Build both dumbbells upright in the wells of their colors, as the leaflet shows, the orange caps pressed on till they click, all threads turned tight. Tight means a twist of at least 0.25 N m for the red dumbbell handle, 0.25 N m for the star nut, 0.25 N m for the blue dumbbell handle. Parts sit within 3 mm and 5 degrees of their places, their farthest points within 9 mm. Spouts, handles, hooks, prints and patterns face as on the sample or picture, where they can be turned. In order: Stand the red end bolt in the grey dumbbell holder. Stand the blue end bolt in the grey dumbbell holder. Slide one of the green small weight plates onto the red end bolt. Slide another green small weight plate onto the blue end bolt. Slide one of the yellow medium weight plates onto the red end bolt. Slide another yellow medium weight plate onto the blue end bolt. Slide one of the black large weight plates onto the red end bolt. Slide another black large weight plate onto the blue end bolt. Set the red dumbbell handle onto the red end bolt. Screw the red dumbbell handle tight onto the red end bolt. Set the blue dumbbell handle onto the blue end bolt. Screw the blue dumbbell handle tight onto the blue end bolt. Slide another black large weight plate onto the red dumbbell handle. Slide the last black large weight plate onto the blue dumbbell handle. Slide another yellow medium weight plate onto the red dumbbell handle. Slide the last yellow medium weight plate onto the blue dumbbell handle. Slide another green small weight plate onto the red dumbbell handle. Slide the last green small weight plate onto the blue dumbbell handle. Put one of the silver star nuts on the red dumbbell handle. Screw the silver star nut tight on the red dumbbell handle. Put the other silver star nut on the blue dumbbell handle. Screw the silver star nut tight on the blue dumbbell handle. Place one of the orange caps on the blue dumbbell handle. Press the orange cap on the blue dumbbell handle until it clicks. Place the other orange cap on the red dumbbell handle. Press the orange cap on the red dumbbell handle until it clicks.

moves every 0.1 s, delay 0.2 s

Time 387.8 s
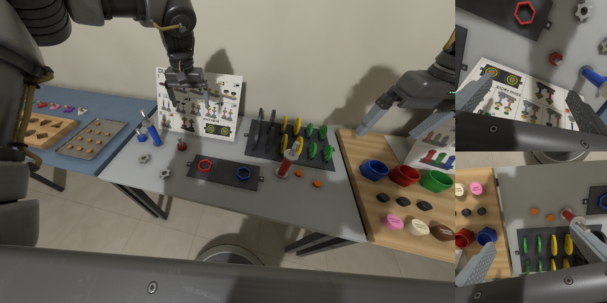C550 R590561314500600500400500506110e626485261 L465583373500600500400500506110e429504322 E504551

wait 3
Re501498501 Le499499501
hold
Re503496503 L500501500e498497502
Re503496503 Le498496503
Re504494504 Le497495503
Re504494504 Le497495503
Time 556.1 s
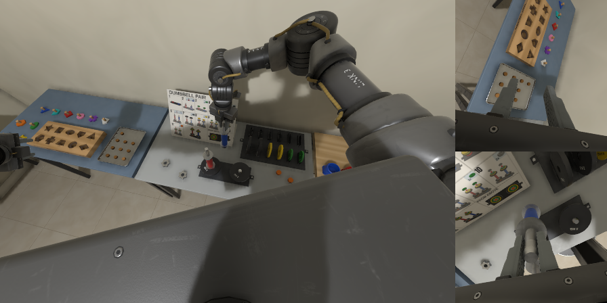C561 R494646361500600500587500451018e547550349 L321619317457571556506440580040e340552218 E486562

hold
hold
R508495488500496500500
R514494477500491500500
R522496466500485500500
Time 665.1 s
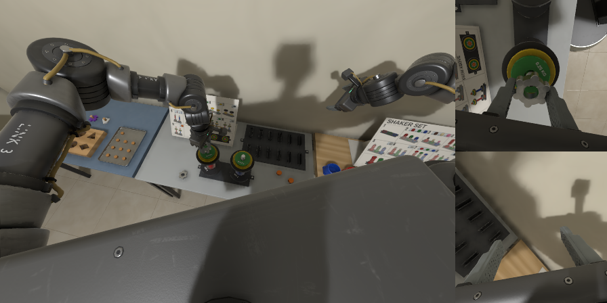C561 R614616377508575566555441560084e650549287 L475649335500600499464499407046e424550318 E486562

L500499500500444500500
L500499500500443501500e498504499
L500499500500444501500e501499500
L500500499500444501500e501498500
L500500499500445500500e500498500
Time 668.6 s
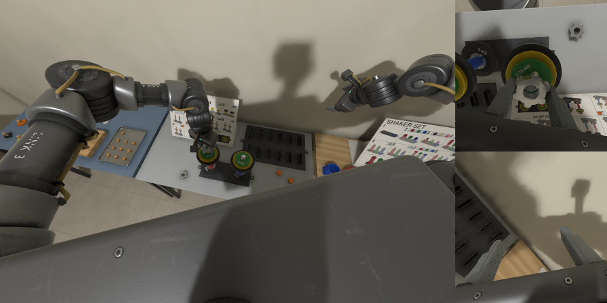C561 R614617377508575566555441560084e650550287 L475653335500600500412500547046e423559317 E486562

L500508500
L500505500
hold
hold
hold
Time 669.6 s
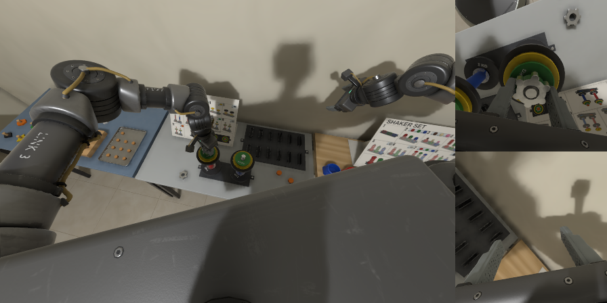C561 R614616377508575566555441560084e650550287 L475656335500600499442500582046e425557318 E486562

L499501500500556499500
L500501500500556500500e510485501
L500501500500556500500
L499501500500555499500e504492501
L499502500500556499500
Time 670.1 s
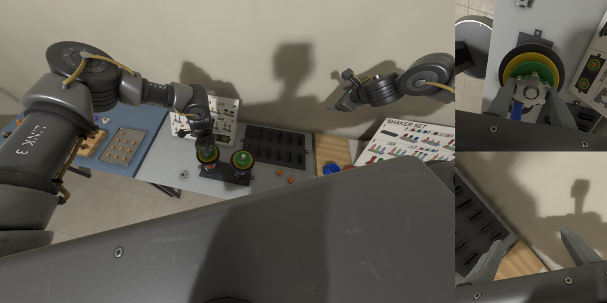C561 R614616377508575566555441560084e651549287 L475656335499600500524501597046e429550318 E486562

L500502500500555499500e500500501
L500502500500555499500e498503501
L500502501500556499500e497504500
L500502501500556499500e497504501
L500502500500556499500e498502500
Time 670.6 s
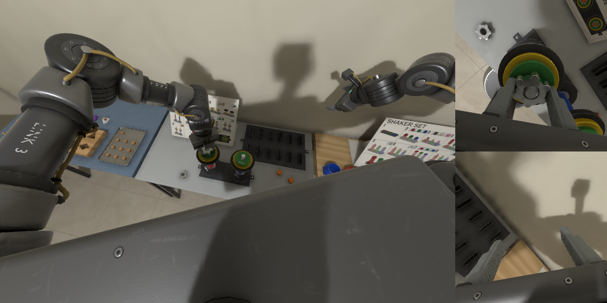C561 R614616377508575566555441560084e650549287 L475656335499600500596501527046e431548318 E486562

L500502500499555499500e499502500
L500502501499556499500e500500501
L500502500499556499500e499502501
L500502500499556499500e499502501
L500502500499555500500e501502501
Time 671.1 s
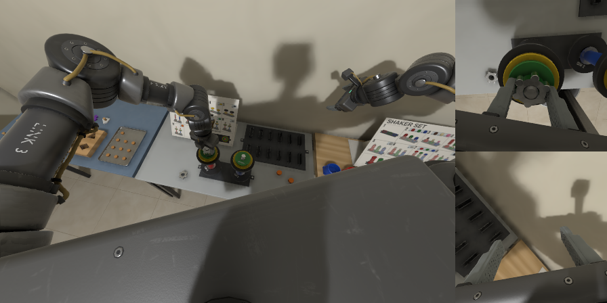C561 R614616377508575566555441560084e650549287 L475656335500600500582501443046e431548318 E486562

L500502500499555500500e500504501
L500502500499556500500e500503500
L500502500499556500500e500503500
L500502500499555500500e501502501
L500502500499556500500e502501501
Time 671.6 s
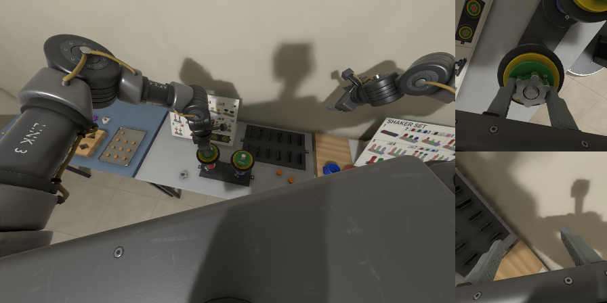C561 R614615377508575566555441560084e651549287 L475656335500600500491500400046e430548318 E486562

L500502500499552500500
L500502500500535500500
hold
hold
hold
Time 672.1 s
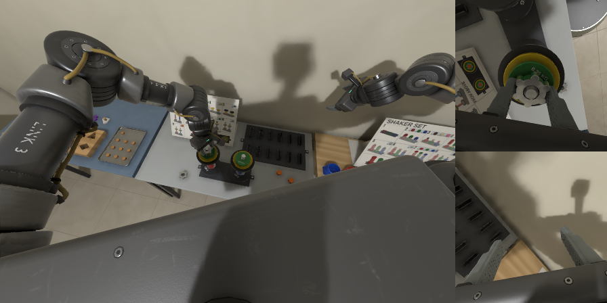C561 R614616377508575566555441560084e651549287 L475656335500600500430500429046e431547318 E486562

L500502500499500500515
hold
hold
hold
hold
hold
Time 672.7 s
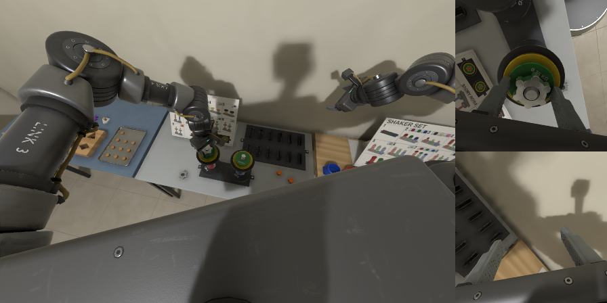C561 R614616377508575566555441560084e651549287 L475657335500600499429500429061e432547318 E486562

L499499499500496500500
L499499500500477500500
L500499500500457500500
L500500500500445501500
L500500500500443501500
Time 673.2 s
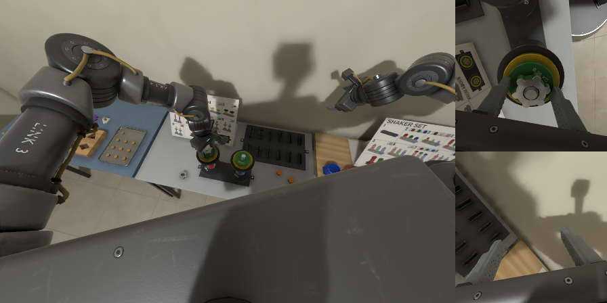C561 R614616377508575566555441560084e650549287 L475657335500600499453500412061e429549318 E486562

L499500500500442501500
L499500500500441500500
L500500500501441500500
L500500500501441500500
L500500499500442500500
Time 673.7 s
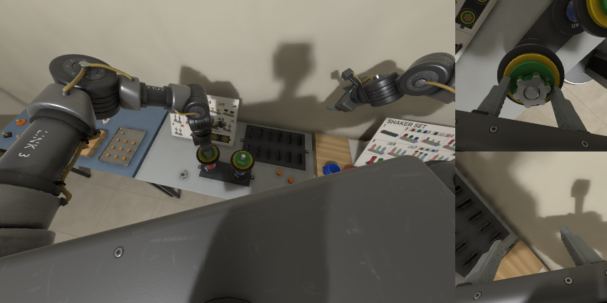C561 R614616377508575566555441560084e650549287 L475656335500600500549500413061e425557317 E486562

L500500500500442500500
L500500500500442501500e498509498
L500501500500442501500e500502499
L500500500500443500500e500500500
L500500500500442500500e500499500
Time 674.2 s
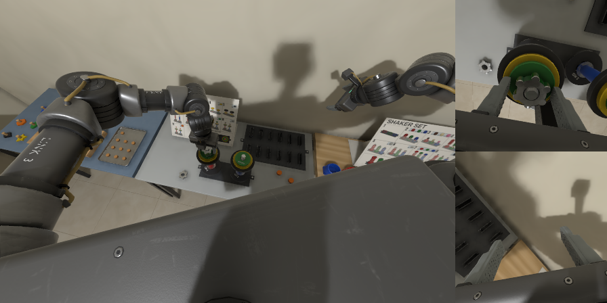C561 R614616377508575566555441560084e651549287 L475657335500600500600500495061e424563316 E486562

L500500499500441500500e500501500
L500500500500441500500e500499500
L499500500500442500500e502499501
L499499500500443500500e501497501
L500500499500442500500e500500500
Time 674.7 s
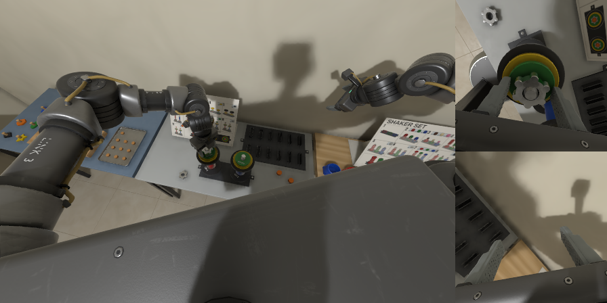C561 R614616377508575566555441560084e651550287 L475657335500600500557500582061e423563316 E486562

L500500499500442500500e500501500
L500500500499442500500e501500500
L500500500499442500500e500499500
L500499500500442500500e500500500
L500500500500442500500e500502500
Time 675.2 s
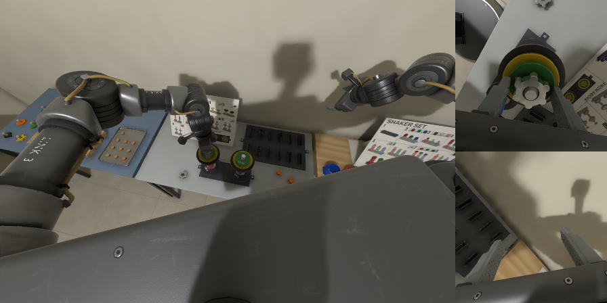C561 R614616377508575566555441560084e651550287 L475657335500600500471500596061e423563316 E486562

L500500500500442500500e498503499
L499500500500446500500e499499500
L499500499500464500500
hold
hold
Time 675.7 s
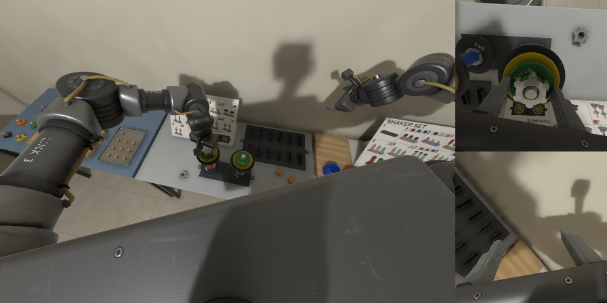C561 R614616377508575566555441560084e651549287 L475657335500600500405500531061e423563316 E486562

L500500500500500500460
L500500500500500500460
L500500500500500500460
L500499500500500500460
L500499500500504500490
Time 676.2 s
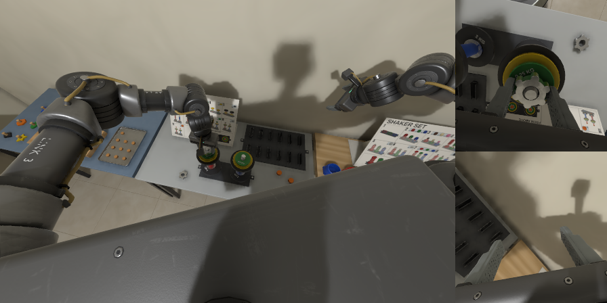C561 R614616377508575566555441560084e650550287 L475657335500600500403500525046e423563316 E486562

L500500500500523500490
L500500500500543500490
L500500500500555500500e507483503
L500500500500558500500
L500500500500559500500
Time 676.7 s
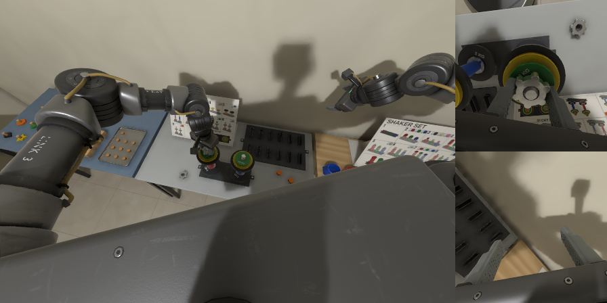C561 R614616377508575566555441560084e651550287 L475657335500600500420500559046e424562317 E486562

L500500500500558500500
L499500500500557500500
L499500500500558500500e510483502
L500500500500558500500
L500500500500558500500
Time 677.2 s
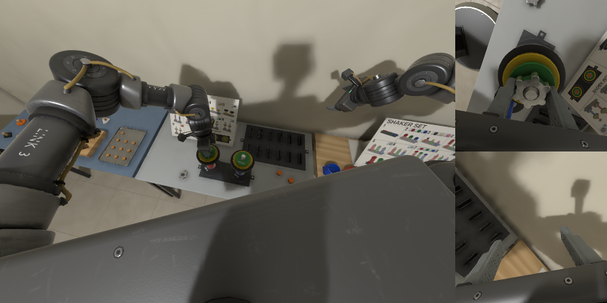C561 R614616377508575566555441560084e651549287 L475657335500600500508500600046e427554318 E486562

L500500500500558499500e503494501
L499500500500558499500e498500500
L500500500500558499500e498502501
L500500500500558499500e499500500
Re500501500 L500500500500559499500e499501500
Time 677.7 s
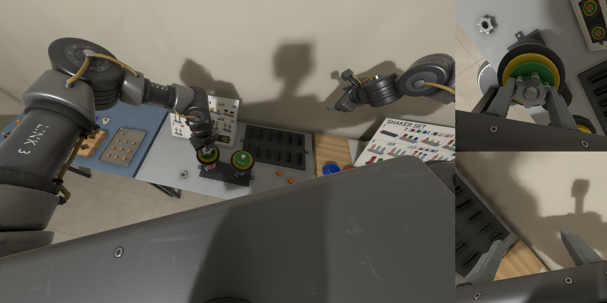C561 R614617377508575566555441560084e650550287 L475658335500600500588500547046e430549318 E486562

Re500500500 L500500500500559499500e499500500
L500500500499558499500e498502500
L500500500499559499500e500499500
L500500500499558499500e499501500
Re501499500 L500500500500558499500e499501500
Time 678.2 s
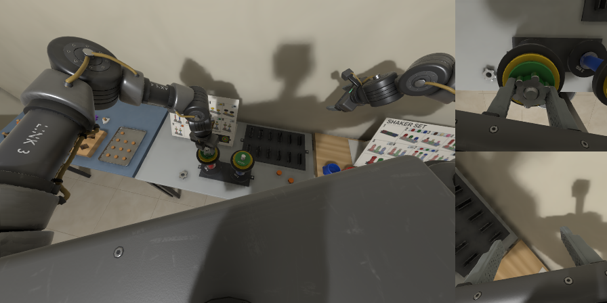C561 R614616377508575566555441560084e650549287 L475657335500600500587500450046e431549318 E486562

Re500499500 L500500500499558500500e499500500
Re500500499 L500500500499559500500e499501500
Re501500500 L500500500499559500500e500500500
Re499500500 L500500500499558500500e500499500
Re500500500 L500500500499558500500e500500500
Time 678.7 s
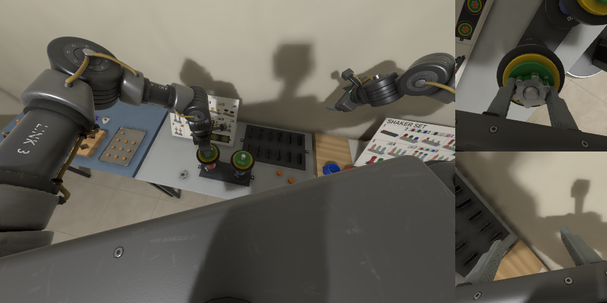C561 R614616377508575566555441560084e651550287 L475657335500600500494500400046e430549318 E486562

L500500500499554500500
L500500500499536500500e502499500
hold
hold
hold
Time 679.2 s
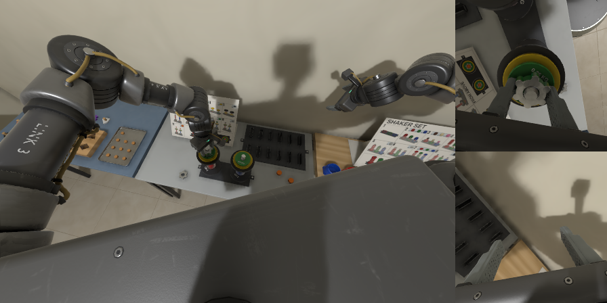C561 R614616377508575566555441560084e650550287 L475657335500600500430500428046e431548318 E486562

L500500500500500500515
hold
hold
hold
L499500499499488500500
L499500499499467500500
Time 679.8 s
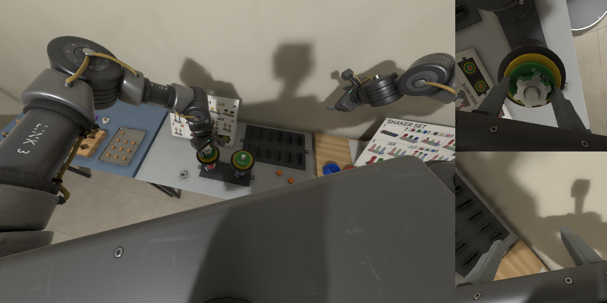C561 R614616377508575566555441560084e650549287 L475657335500600500430500429061e431549318 E486562

L499500500500450500500
L500500500500442500500
L500500500500442500500
L500500500500442501500
L500500500500442501500
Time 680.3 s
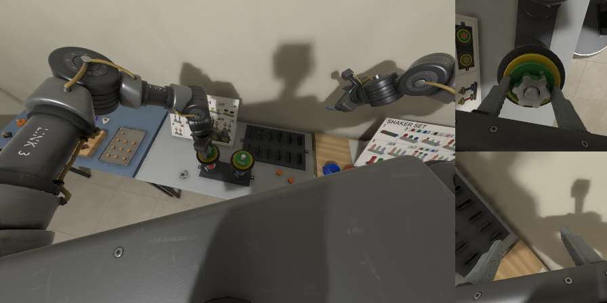C561 R614616377508575566555441560084e651549287 L475657335500600500491500400061e427555318 E486562

L500500500500442500500
L499500500500442500500
L499500499500442500500
L500500499500443501500e500507499
L500500500500442501500e502502500
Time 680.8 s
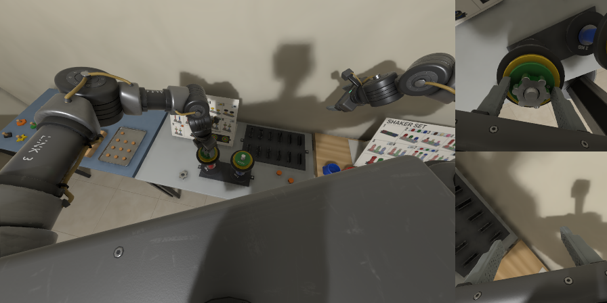C561 R614616377508575566555441560084e650549287 L475657335500600499573499432061e424562317 E486562

L500500500500442501500e501499500
L500500500500442500500e499500500
L500500500500442500500e500501500
L499500500500442500500e499499500
L499500500500442500500e501496501
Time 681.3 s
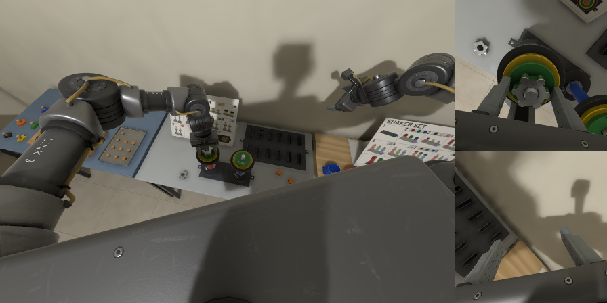C561 R614616377508575566555441560084e650550287 L475657335500600500594500534061e423564316 E486562

L500500499500441500500
L501499499500442501500e501499500
L500500500500442501500e501499500
L500500500500443500500e502497501
L500500500500442500500e498502499
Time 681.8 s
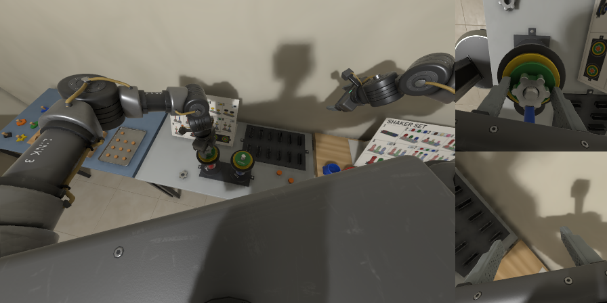C561 R614616377508575566555441560084e651549287 L475657335500600500530500595061e423564316 E486562

L499499500500442500500e499498500
L499500500500442500500
L500500500500442500500e500499500
L500500499500442500500e500501500
L500499500500454500500
